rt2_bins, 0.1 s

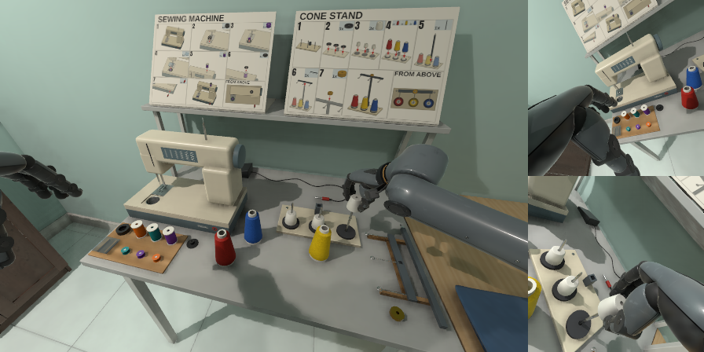R 567 -289 142, 11 -9 -99, 97 24 9, 29, tips 16 23 123, 25 68 125, 6 67 124, -14 43 57. L 359 299 319, 6 -4 -100, -100 -7 -5, 96, tips 17 13 122, 29 -106 123, 6 -107 125, -18 -107 121. Base. Head -3 34. Camera 139 -5 528, 83 -4 -56, -5 -100 0

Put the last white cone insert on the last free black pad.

0 127 129 124 128 128 128 219 128 128 128 128 128 128 128 128 128 128 128 128 128 128 128 128 128 128 0 128 128 128 128 128 128 128 128 128 128 128 128 128 128 128 128 128
